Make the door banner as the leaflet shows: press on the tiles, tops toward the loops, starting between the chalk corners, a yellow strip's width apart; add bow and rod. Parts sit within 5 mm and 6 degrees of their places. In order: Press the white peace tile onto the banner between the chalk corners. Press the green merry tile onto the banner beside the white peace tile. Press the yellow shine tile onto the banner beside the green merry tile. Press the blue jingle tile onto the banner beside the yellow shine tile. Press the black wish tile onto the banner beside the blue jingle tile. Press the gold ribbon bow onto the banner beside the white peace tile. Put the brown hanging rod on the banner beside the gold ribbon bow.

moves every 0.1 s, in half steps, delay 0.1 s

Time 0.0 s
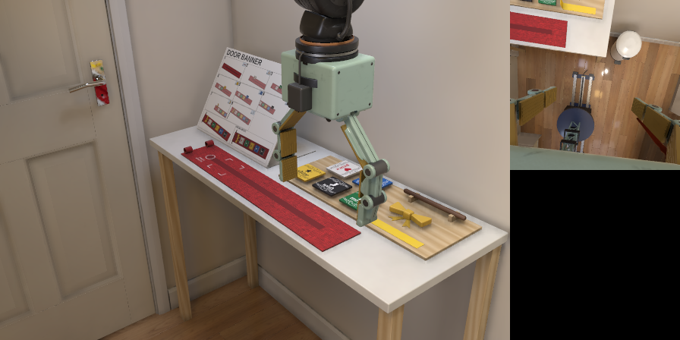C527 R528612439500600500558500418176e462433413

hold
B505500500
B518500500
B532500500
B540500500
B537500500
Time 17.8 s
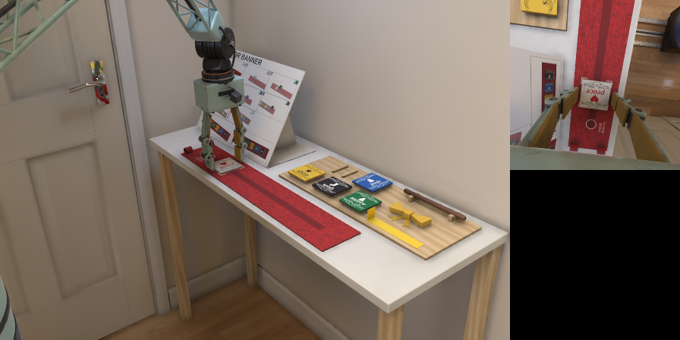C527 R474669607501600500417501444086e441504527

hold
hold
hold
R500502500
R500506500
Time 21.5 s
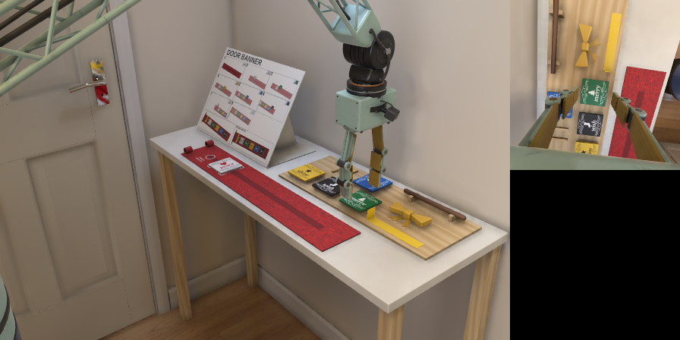C527 R563661542499600500418500443086e497497484

hold
hold
hold
R502514502
R502526502
R502534502
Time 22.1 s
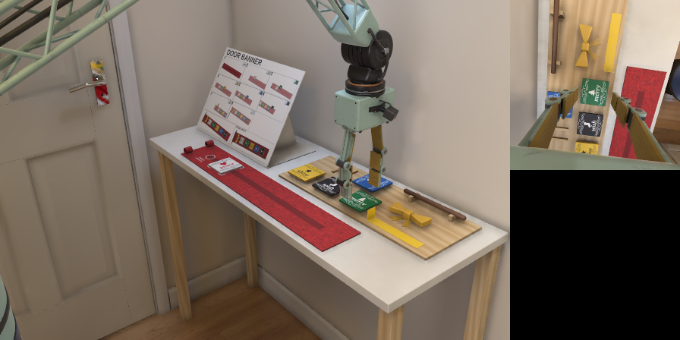C527 R563661542500600500418500443086e497498484

R500528502
R500520502
R500516500
hold
R500504498
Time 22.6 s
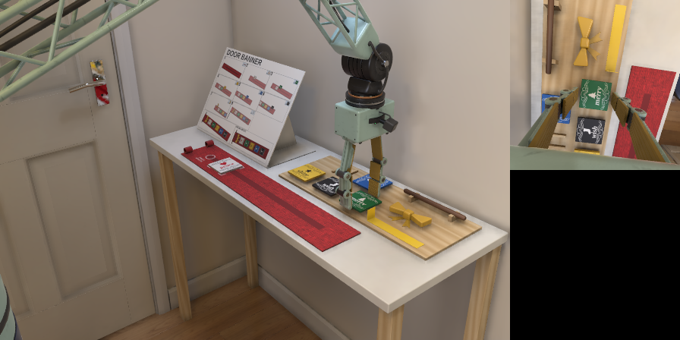C527 R563668542500600500418500443086e498503486

hold
hold
hold
R500498500500500500480
hold
hold
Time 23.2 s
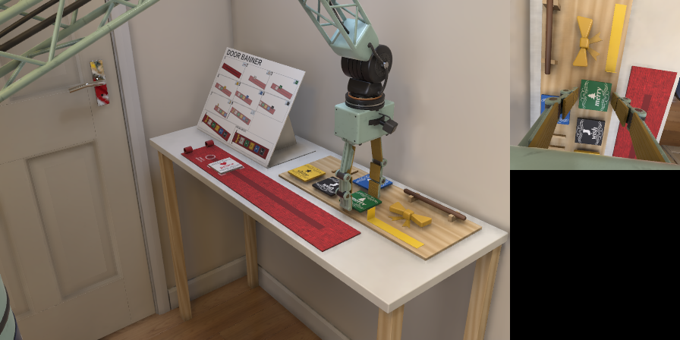C527 R563668542500600500418500443086e498503486

hold
hold
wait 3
R498486502
R493468505500498500500
R466450520500492500500
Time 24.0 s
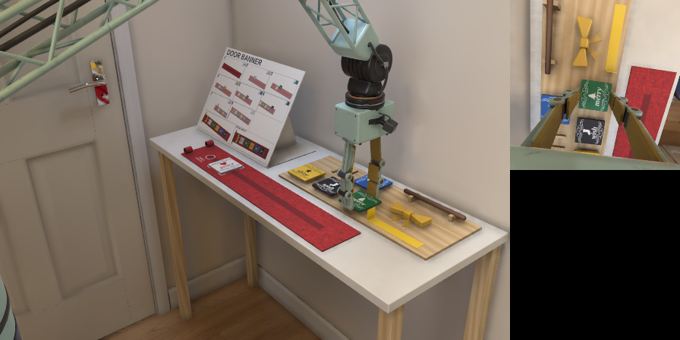C527 R563668542500600500418500443075e498502486

R436450538500480500500
R408466555498458500500
R397486563496436500500
R395498565496426502500
R395500563498424504500
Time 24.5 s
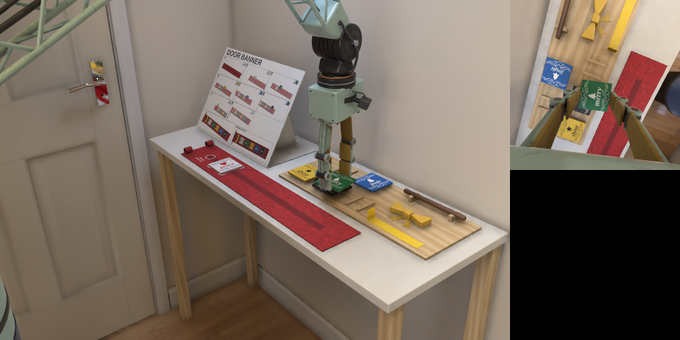C527 R545658553502600500438501421075e486491492

R395498563500424504500
R393500563500424504500
R395500563500424502500
R395500565500424502500
R395504563500426502500
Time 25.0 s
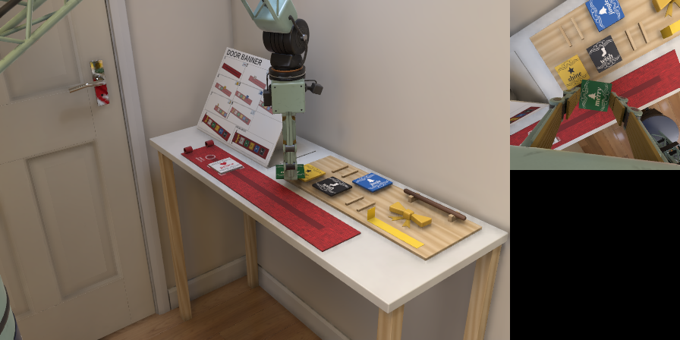C527 R518658569501600499505499400075e469488503

R397508563500430502500
R404522558500448504500
R416536552500468504500
R445542533502486504500
R477538513
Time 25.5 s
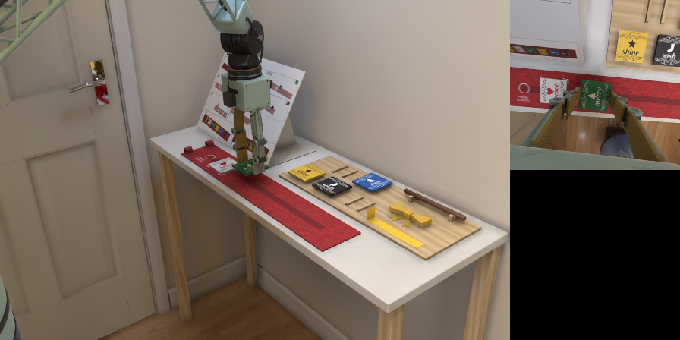C527 R492662585501600498555498417075e453491515

R496522500
hold
R502498500
hold
hold
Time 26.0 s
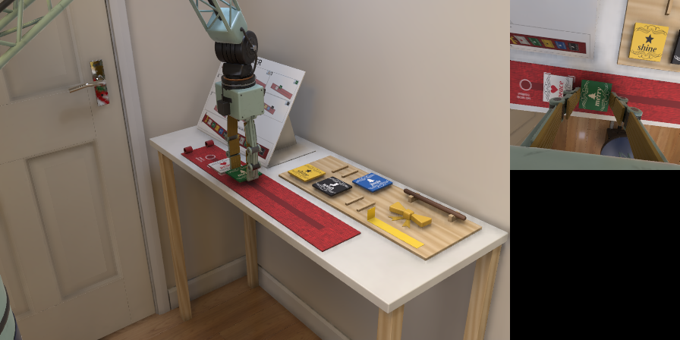C527 R489667586500600500557500418075e453494517

hold
hold
hold
R500508498500498498500
R500514498
R500516500
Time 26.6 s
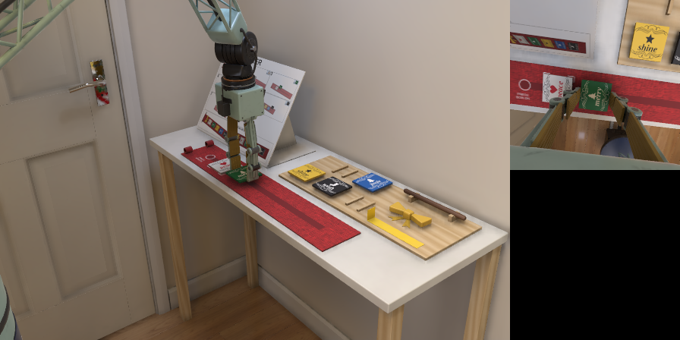C527 R489669586500600500557500418075e453495517

R502512500
R502508500
R500506500500500500511
hold
hold
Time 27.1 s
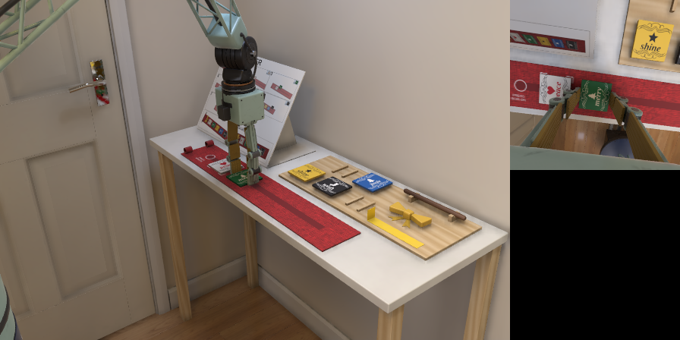C527 R489671586500600500557500418081e453497518

hold
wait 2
R500490500
R500480500500500500466
R500482500
hold
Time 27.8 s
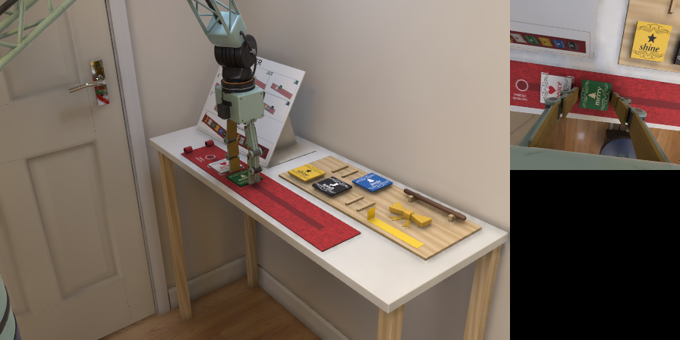C527 R489669586501600500557500418086e453495518

hold
hold
hold
hold
R500504500
R500510500
